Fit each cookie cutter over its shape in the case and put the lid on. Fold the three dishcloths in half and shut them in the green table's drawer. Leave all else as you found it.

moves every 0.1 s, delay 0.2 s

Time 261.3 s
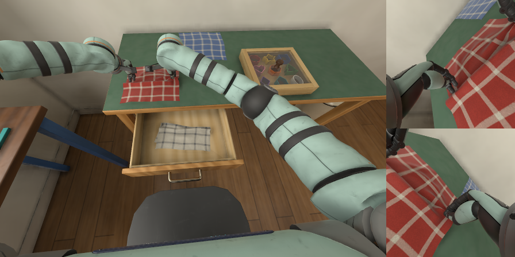C563 R484602363500600500494500600000t511541601i517539602m504546604e548566299 L440603361500600500506500400000t512444598i519459602m504467601e399531282 E495550

R501491499 L501490499t501509503i499497501m500495502
R501492498 L501491498t500513505i499494501m499494502
Lt499515506i500494501m499493502
Li500495501
hold
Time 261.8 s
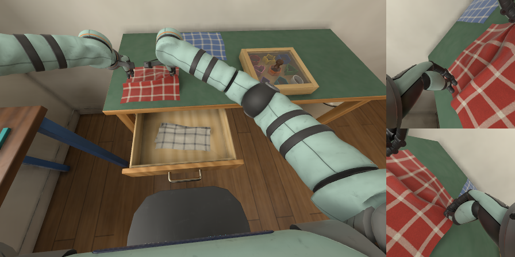C563 R484599363500600500494500600000t511541601i517539602m504546604e549565299 L440599361500600500506500400000t512446598i519456602m504466600e398529281 E495550

Li501496502m498493504
R501498499 Lt499513505
L501498499t499513505i501496502m498493503
Li501496502
Lt499512504
hold
Lt498511504i502496502
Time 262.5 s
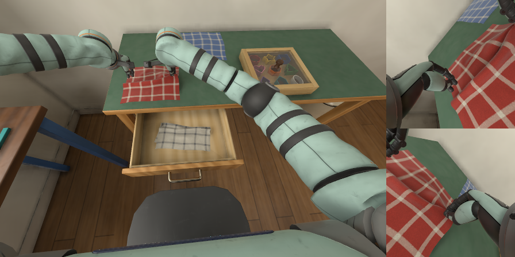C563 R484599363500600500494500600000t511541601i517539602m504546604e548565299 L440599361500600500506500400000t512449599i519455603m503462602e398529281 E495550

L500500498t498516505i502494502m499492503
L500501498t498524505i502490502m498486503
L499501498499500500500t498526504i502490501m499484502
L499501498t497512502i499500500m500494500
L499502498t500508500i499499500m501494500
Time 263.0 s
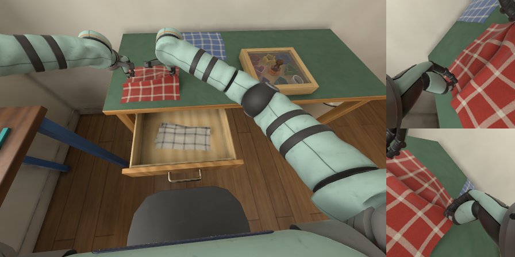C563 R484599363500600500494500600000t511541601i517539602m504546604e548565299 L439600360500600500506500400009t510470604i522446606m501450604e398530281 E495550

L500502498t501509500i499494500m501491500
L500502497t501513500i498488500m501487501
L499502497t501510501
L499502498i498495500
L500502498t501502500
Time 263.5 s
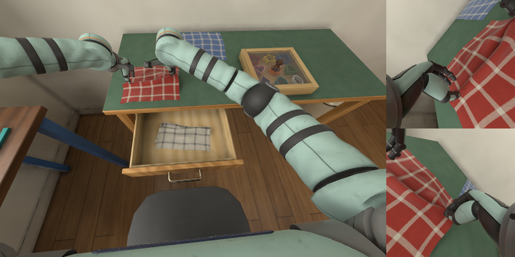C563 R484599363500600500494500600000t511541601i517539602m504546604e548565299 L438602360500600499506499400033t511483604i520438606m503438605e398531281 E495550

L501503498t501500500
L501503498
L501504498t501500500i499500500m501500500
L501504499
L501503499
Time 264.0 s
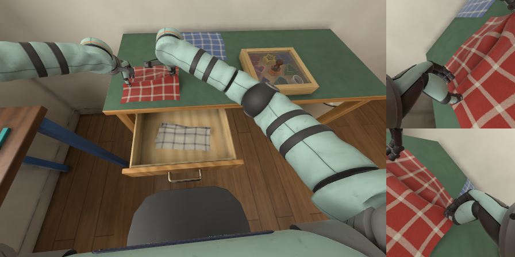C563 R484599363500600500494500600000t511541601i517539602m504546604e548565299 L438605359500600499506499400039t512486605i518435606m503435605e397532281 E495550

L501503499
hold
hold
hold
hold
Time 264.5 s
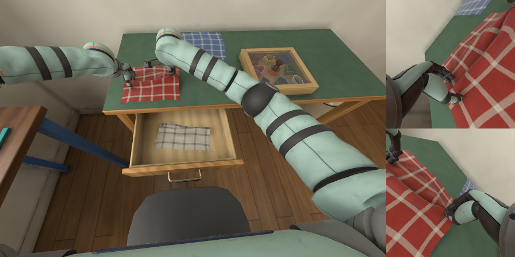C563 R484599363500600500494500600000t511541601i517539602m504546604e548565299 L438607360500600499506499400039t512486604i518435606m504435605e398533281 E495550

L501499499
L501500499
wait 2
L501499498
hold
L501500499t500501500i500499499m500499500
Lt500502500i500497499m500498500
hold
Lt501502500i500497500m500497500
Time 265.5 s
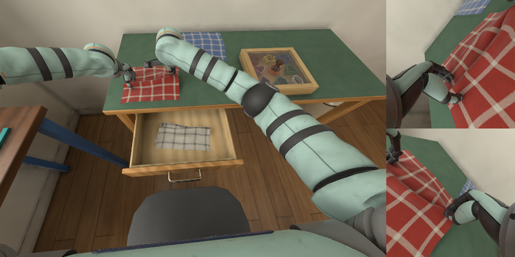C563 R484599363500600500494500600000t511541601i517539602m504546604e548565299 L438608360500600500506500400039t512487604i518435605m504435605e398534281 E495550

Lm500497501
Lt501505500i500496501m499494501
Lt501506500i500495501m499494501
Lm500493501
Lt500501500
Lt500502500i501494499m500493500
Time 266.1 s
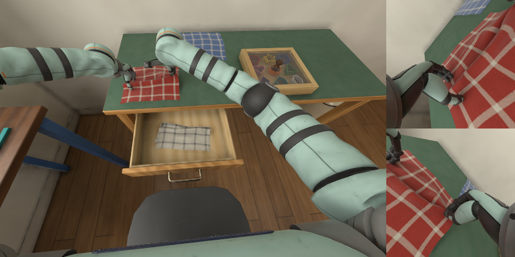C563 R484599363500600500494500600000t511541601i517539602m504546604e548565299 L438608360500600500506500400048t513491604i517430606m503431605e398534282 E495550

Lm500493500
Lm500493500
Li500497500m500493501
Lt500502500i499499501m500492501
Li499501501m500492501
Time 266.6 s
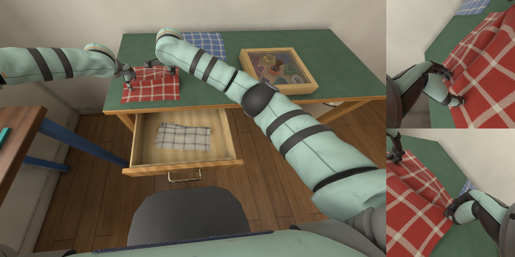C563 R484599363500600500494500600000t511541601i517539602m504546604e548565299 L438608360500600500506500400057t513494604i518423605m503426605e398534282 E495550

Lm500492500
Lt500502500i500501500m500492500
Lt500503500i500498500m500491500
Li500499500m500493500
Lt500505500i500496500m500491500
Lm500492500
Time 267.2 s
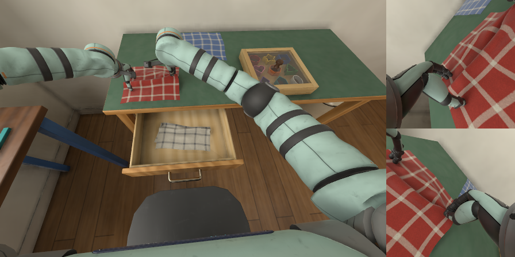C563 R484599363500600500494500600000t511541601i517539602m504546604e548565299 L438608360500600500506500400064t513498604i517424606m503420605e398534282 E495550

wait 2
Lm500496500
Lm500497500
Lm500498500
hold
Lm500499500
hold
Lm500500501
hold
Lm500501500
L500499498502500501500m500501500
L500498498505500501500m500502500
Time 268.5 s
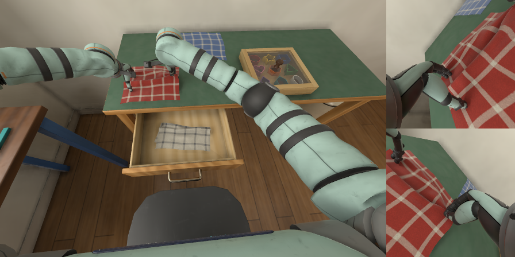C563 R484599363500600500494500600000t511541601i517539602m504546604e548565299 L438608360500600500506500400070t513501604i517420606m503418605e398534281 E495550

L501497497507500500500
L501498497508500500500t499499500
L501499498506500501500m500501500
L501501499
hold
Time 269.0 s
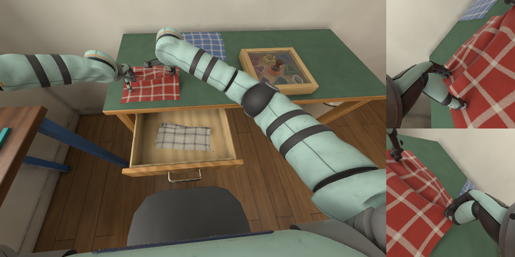C563 R484599363500600500494500600000t511541601i517539602m504546604e548565299 L438607360499599511506511401069t513501604i517420606m503420605e395535280 E495550

hold
L500501498
L500501495
L501501493
L501501493
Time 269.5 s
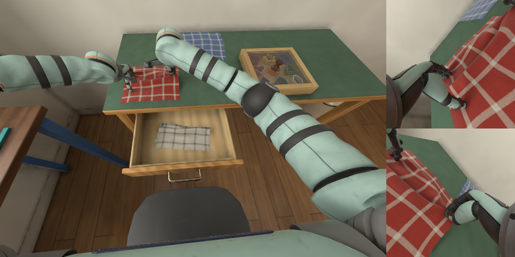C563 R484599363500600500494500600000t511541601i517539602m504546604e548565299 L438607359499599511506511401067t513499605i517420606m503420605e395535279 E495550

L500501493t500504500
L501502492t500507500
L501502492t500509500
L501502492t500513499
L501502491t500516498
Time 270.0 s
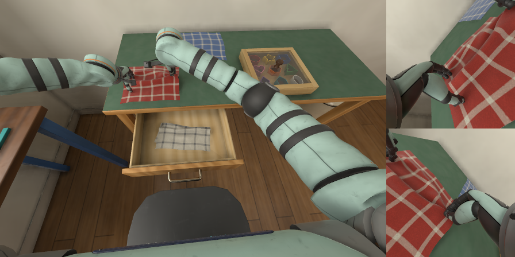C563 R484599363500600500494500600000t511541601i517539602m504546604e548565299 L438607356499599511506511401058t513491606i517420606m503420605e393535278 E495550

L501502491t500518497
L501502492t500519497
L501501492t500518497
L501501491t500517496
L502501492
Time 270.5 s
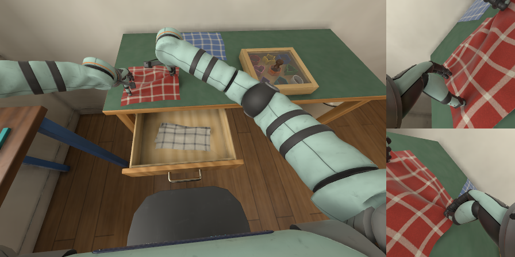C563 R484599363500600500494500600000t511541601i517539602m504546604e548565299 L438607352499599511506511401070t513503605i517420606m503420605e391534276 E495550

L501501494t500509497
Lt500505498
L501501498t499503499
Lt499502499
Lt499500500
Lt500499500
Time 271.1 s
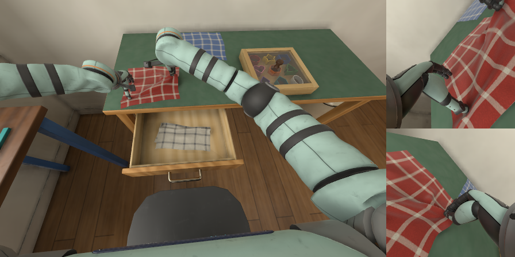C563 R484599363500600500494500600000t511541601i517539602m504546604e548565299 L439607351499599511506511401075t513507603i517420606m503420605e391535276 E495550

Lt500498500
Lt500497500
Lt500495501
L500499500
R501499498 L500496501500500500500t499495501
L501493501
R501498497 L501492501500500500500t500495501m500501500
R501498496 L501493501499501500500t500492501i500505500m500506500
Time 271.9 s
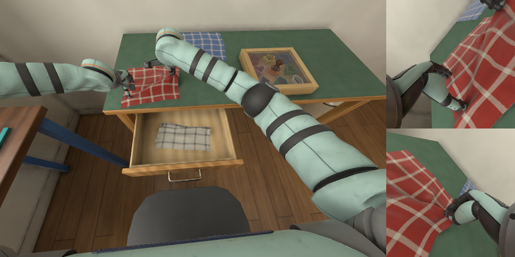C563 R484599363500600500494500600000t511541601i517539602m504546604e549565299 L438606351499599510506510401069t512502604i517420606m503420605e391534275 E495550

R501499497500500499500 L501495501i500511500m500512500
R501499497 L500497502499500500500t500495500i500510500
R501499497 L500498503498499500500t500496500i500503500m500505500
R501500497 L500498502t500496500i500503500m500502500
L500498502499500500500t500496500
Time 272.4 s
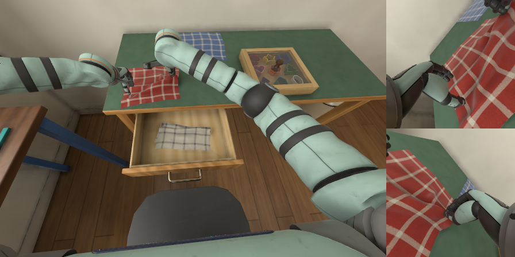C563 R484600361501600500494500600000t511541601i517539602m504546604e549566299 L438604352499600507506507400050t512493605i517430606m504431605e392533276 E495550

R501499497 L500498502t500496500m500502500
R500499497 L501498502499500500500t501500500m500501500
R501500497 L501499502t500496500i500503500m500503500
L501500502499500500500t500493499i500505499m500503499
R501499498 L501501501t500499500i500501500m500501500
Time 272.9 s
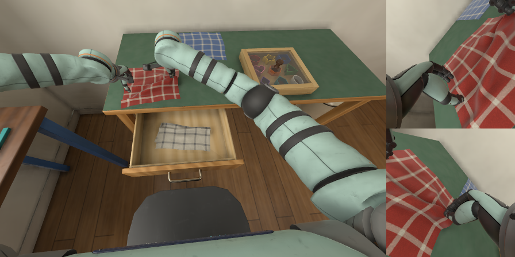C563 R483600361501600500494500600000t511541601i517539602m504546604e549566299 L438605354500600506506506400044t513490605i517433606m504433606e393533277 E495550

R501499497 L500501501t500498500i500502500m500501500
R501500497 L500502501500500500500t500501500i500499500
R501500497 L501502500
L501502500
R501499497 L501502500
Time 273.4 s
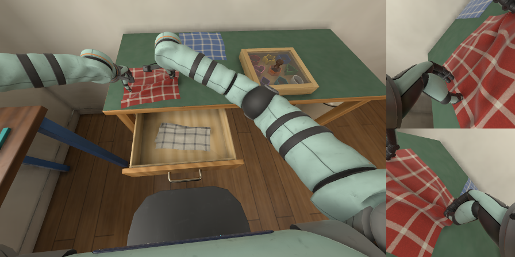C563 R483601360501600500494500600000t511541601i517539602m504546604e549567298 L438606355500600505506505400039t513486604i517435605m504435605e393534278 E495550

L501501500
L501500499
Lt500499500
L501499499
hold
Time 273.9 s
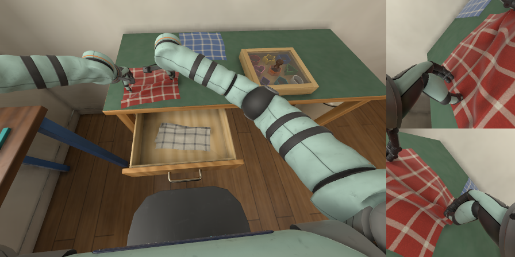C563 R483601360501600500494500600000t511541601i517539602m504546604e549567299 L438607355500600505506505400039t513486604i517435605m504435605e394534278 E495550

Lt500499501
L501500499
L501501499
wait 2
L500502500
Lt501500500
hold
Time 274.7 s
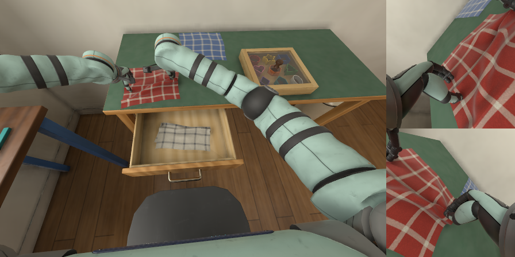C563 R483601360501600500494500600000t511541601i517539602m504546604e549567299 L438607356500600504506504400039t512486605i517435605m504435605e394535279 E495550

Lt501498500
Lt501492499i500504500m500502500
Lt500499500i500501500m500501500
L500501499t501490498i500505499m500503499
Lt500499500i500501500m500501500
Lt501495499i500502500m500501500
L501501500t501485497i500508499m500504499
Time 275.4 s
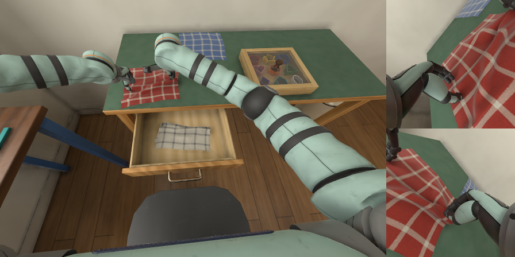C563 R483601360501600500494500600000t511541601i517539602m504546604e549567299 L438607355500600504506504400034t513485604i517439605m504438605e394534279 E495550

L501502500t502474493i500515496m500508498
Lt500499500i500499500m500500501
Lt500508502i500493502m500498501
Lt499511503i500493502m500498501
L501501498t499510503m500499501
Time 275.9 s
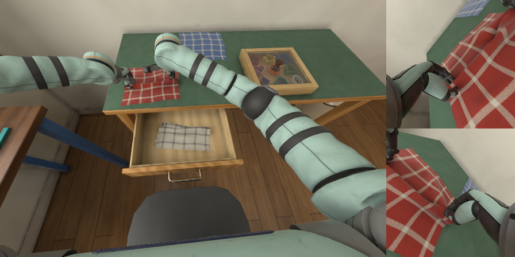C563 R483601360501600500494500600000t511541601i517539602m504546604e549567298 L438608355500600505506505400020t513474603i517442605m504441605e394535278 E495550

Lt500506502
Lt500497500i500505499m500502500
R501499499 Lt501488496i500512497m500506498
L500502499t502483494i500514496m500507497
Lt503480492i500513496m500508498
Lt501488496i500507498
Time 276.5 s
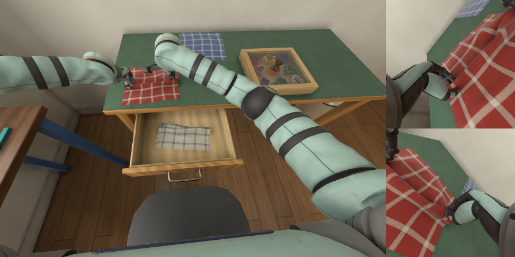C563 R483601360501600500494500600000t511541601i517539602m504546604e549567299 L438608356500600505506505400004t514465600i517452602m504445603e394535279 E495550

Lt501492497i499506498
L500501498t500495499i499504499m500504500
Lt500499500i500502500m500503500
Lt500502501i500501500m500502500
L500502498t500504502i500500501m500502501
Lt499505502i500499501m500501501
Lt499505502i500498501
hold
Lt500505502
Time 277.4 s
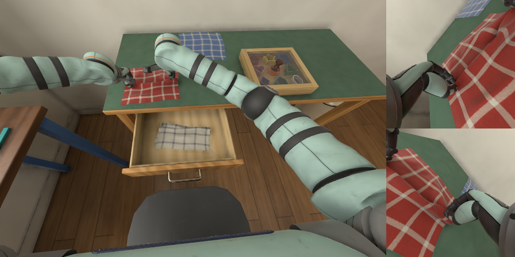C563 R483601360501600500494500600000t511541601i517539602m504546604e549567299 L438608356500600505506505400004t513465603i517451604m504447605e394535279 E495550

Lt500502501i500499500m500502500
L500502498t500497499i500503499m500504499
L500501498t501492497i500507498m500506499
Lt501491497
hold
Lt501491496i499507497
L501500498m500506498
hold
L500500498
L500500498
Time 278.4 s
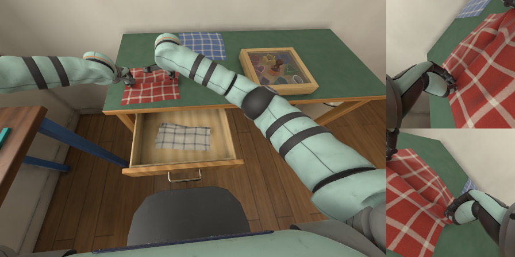C563 R483601360501600500494500600000t511541601i517539602m504546604e549567298 L438608356500600505506505400000t513464602i517452604m503451604e394535278 E495550

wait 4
L500499499
L500497499499500500500
L501495499
L501494499
L501494498
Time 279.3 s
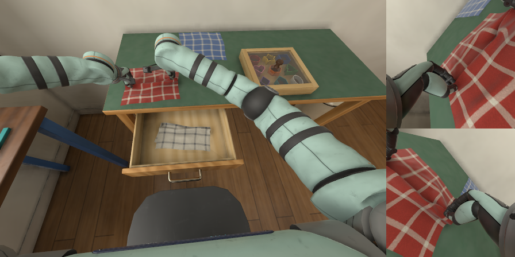C563 R483601359501600500494500600000t511541601i517539602m504546604e549567298 L438607355500600504506504400000t513464602i517452604m503452604e394534278 E495550

L501494498499500500500
L501493499
L501492500499500500500
L501492501498500500500
L501491501
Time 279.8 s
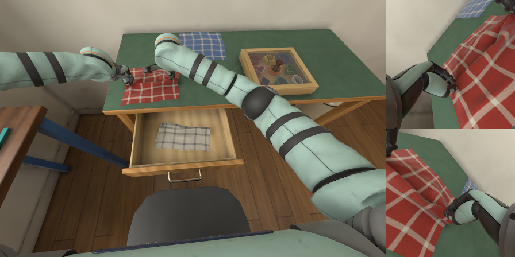C563 R483601359501600500494500600000t511541601i517539602m504546604e549567298 L438605355500600503506503400000t513464602i517452604m503452604e394533278 E495550

L502491500499500500500
L502492499498500500500
hold
L501497500
hold
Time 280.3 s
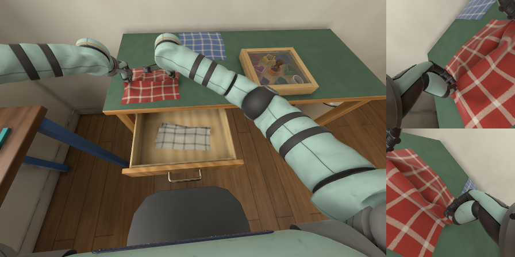C563 R483601359501600500494500600000t511541601i517539602m504546604e549567298 L438601356500600500506500400000t513464602i517452604m503452604e394531278 E495550

hold
hold
R502497499 L501497498
R502495499 L501495498
R502493498 L501493499
R502491498500501501500 L500491499
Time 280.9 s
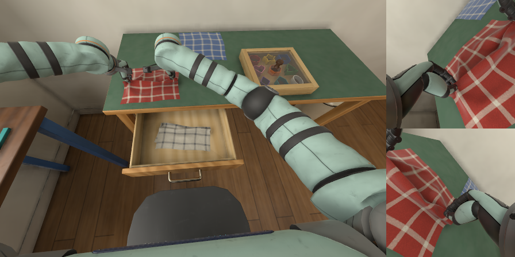C563 R483600360501600500494500600000t511541601i517539602m504546604e549567298 L438601356500600500506500400000t513464602i517452604m503452604e394530278 E495550

R502490498 L500490499
R502489498 L500489499
R502487498 L501486498
R502485498 L501485498
R502483499 L501484499
